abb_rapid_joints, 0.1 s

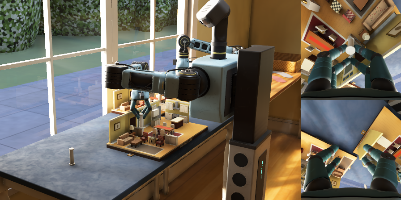R joints 86 81 -70 115 -84 104 94, 401 -361 200, 0 0 -100, -50 86 0, 57, tips 19 -36 131, 19 37 131, -19 36 131, -19 -36 131. L joints 94 21 -96 100 -86 84 119, 421 10 107, -2 -1 -100, 77 64 -2, 10, tips 19 12 130, 19 -14 131, -19 -7 128, -19 5 128. Torso joints 645. Base. Camera -562 1486 671, 51 -82 -27, -84 -54 1
T_ROB_R: MoveAbsJ [85.6,81.2,-70.2,114.9,-84.0,104.0,94.1], vmax, fine, tool0;
T_ROB_R: g_MoveTo 56.6;
T_ROB_R: Set_thumb [18.6,-36.3,131.2];
T_ROB_R: Set_index [18.6,36.5,131.0];
T_ROB_R: Set_middle [-18.6,36.3,130.8];
T_ROB_R: Set_ring [-18.6,-36.1,130.9];
T_ROB_L: MoveAbsJ [93.8,20.8,-95.8,99.9,-86.2,84.3,118.6], vmax, fine, tool0;
T_ROB_L: g_MoveTo 9.7;
T_ROB_L: Set_thumb [18.6,12.2,130.4];
T_ROB_L: Set_index [18.6,-13.7,130.8];
T_ROB_L: Set_middle [-18.6,-6.7,128.5];
T_ROB_L: Set_ring [-18.6,5.1,128.4];
Set_torso [645.1];
Set_base [0.0,0.0,0.0];

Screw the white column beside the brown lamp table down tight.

T_ROB_R: MoveAbsJ [85.6,81.2,-70.2,114.9,-84.0,104.0,94.2], vmax, fine, tool0;
T_ROB_R: g_MoveTo 56.9;
T_ROB_R: Set_thumb [18.6,-36.2,131.1];
T_ROB_R: Set_index [18.6,36.2,131.4];
T_ROB_R: Set_middle [-18.6,36.7,130.9];
T_ROB_R: Set_ring [-18.6,-36.4,131.0];
T_ROB_L: MoveAbsJ [93.2,19.8,-95.1,101.1,-86.5,85.7,83.5], vmax, fine, tool0;
T_ROB_L: g_MoveTo 0.0;
T_ROB_L: Set_thumb [18.5,2.6,126.3];
T_ROB_L: Set_index [18.6,2.3,123.7];
T_ROB_L: Set_middle [-18.6,1.6,124.7];
T_ROB_L: Set_ring [-18.6,-3.1,124.6];
